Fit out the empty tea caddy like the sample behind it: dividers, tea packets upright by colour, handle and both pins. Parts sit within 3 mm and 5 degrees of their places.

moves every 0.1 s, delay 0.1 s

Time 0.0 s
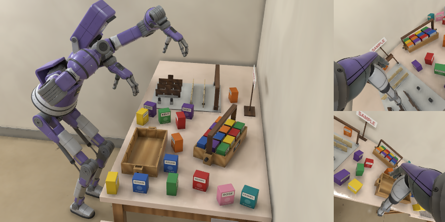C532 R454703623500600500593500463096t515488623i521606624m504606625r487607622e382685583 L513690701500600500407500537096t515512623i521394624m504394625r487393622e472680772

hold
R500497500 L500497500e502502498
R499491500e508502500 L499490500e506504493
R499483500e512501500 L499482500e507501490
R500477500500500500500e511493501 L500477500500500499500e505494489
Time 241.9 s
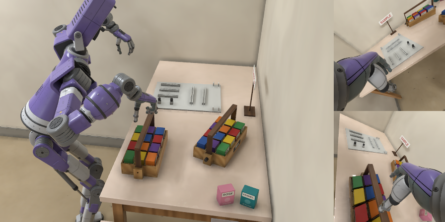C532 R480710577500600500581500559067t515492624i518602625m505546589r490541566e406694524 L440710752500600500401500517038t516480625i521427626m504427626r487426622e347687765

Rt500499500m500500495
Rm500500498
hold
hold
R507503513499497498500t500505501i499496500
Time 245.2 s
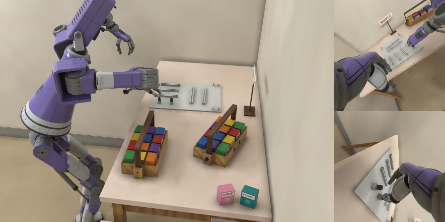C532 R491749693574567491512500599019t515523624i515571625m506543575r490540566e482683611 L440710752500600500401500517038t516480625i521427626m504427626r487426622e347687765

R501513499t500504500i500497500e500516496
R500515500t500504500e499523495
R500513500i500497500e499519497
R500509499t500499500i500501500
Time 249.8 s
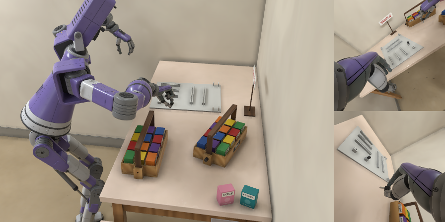C532 R508734639549587499549473583004t515533624i516559626m507545564r490542558e462682549 L440710752500600500401500517038t516480625i521427626m504427626r487426622e347688765

R504487444511510508500e448497462
R501489444510510508500
R499490445510510508500
R497490445511510508500
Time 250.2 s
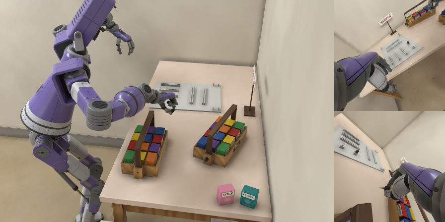C532 R509728615539592507564468570004t515533624i516559626m507545564r490542558e440681532 L440710752500600500401500517038t516480625i521427626m504427626r487426622e347687765

R495490445511510508500
R494491443511510509500
R491493445510510509500e455510494
R489494445510510509500e457512496
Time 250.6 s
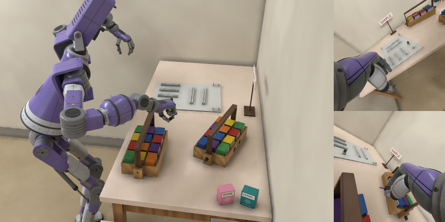C532 R506724588528594519579466551004t515533624i516559626m507545564r490542558e412686524 L440710752500600500401500517038t516480625i521427626m504427626r487426622e347687765

R486495446511510508500e461513500
R484496446511510508500
R482498446511510508500
R480501447511510509500
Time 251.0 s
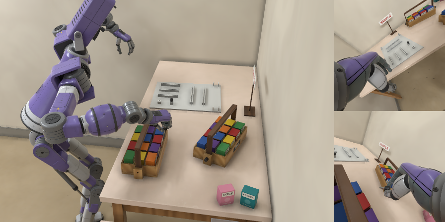C532 R499722565521593531589469533004t515533624i516559626m507545564r490542558e396691524 L440710752500600500401500517038t516480625i521427626m504427626r487426622e347687765

R478504447511510509500e475510505
R476506449511510508500e478511506
R473510451510510508500e480509506
R472515453510509509500e482507506
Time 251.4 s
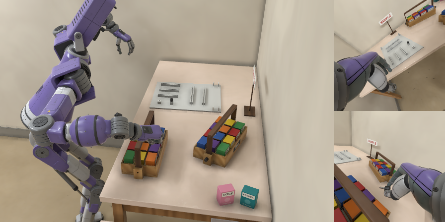C532 R490724546516589542595475517004t515533624i516559626m507545564r490542558e388695526 L440710752500600500401500517038t516480625i521427626m504427626r487426622e347688765

R470523456511510509500e484507506
R470528461511510508500e486508506
R472537469510510509500e489511506
R475543476510510509500e492513506
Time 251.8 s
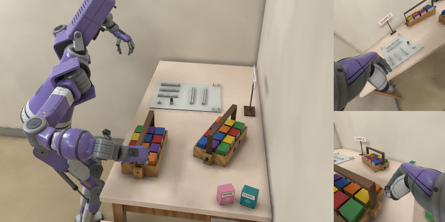C532 R477734528512583554599486499004t515533624i516559626m507545564r490542558e380698529 L440711752500600500401500517038t516480625i521427626m504427626r487426622e347687765

R483545487509509508500e497511504
R490544496508508507500
R497531506506506504500
R500517511503503503500
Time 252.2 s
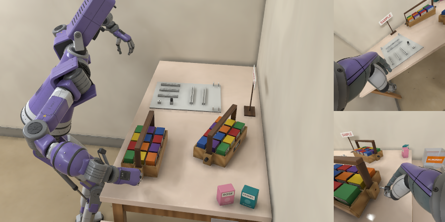C532 R470753524511576564599498486004t515533624i516559626m507545564r490542558e378704531 L440710752500600500401500517038t516480625i521427626m504427626r487426622e347687765

R501506508
hold
hold
R500500500
R500500501
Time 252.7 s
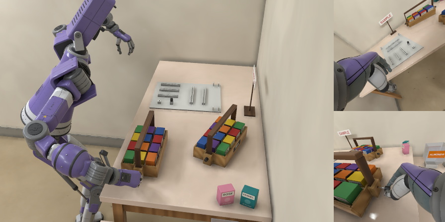C532 R470755527510576565599500484004t515533624i516559626m507545564r490542558e378705531 L440710752500600500401500517038t516480625i521427626m504427626r487426622e347687765

R501500502501501500500
R501500503502502500500
R501500504
R500500504
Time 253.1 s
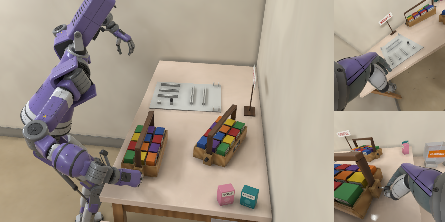C532 R471755528511574566598500483004t515533624i516559626m507545564r490542558e377705532 L440710752500600500401500517038t516480625i521427626m504427626r487426622e347687765

R500500503
R501500503
R501500503
R500500503
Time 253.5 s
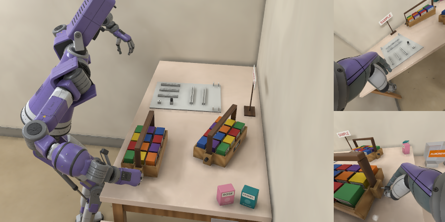C532 R471755529512574566598500483004t515533624i516559626m507545564r490542558e377705532 L440710752500600500401500517038t516480625i521427626m504427626r487426622e347687765

hold
hold
hold
R501500501
R501500503
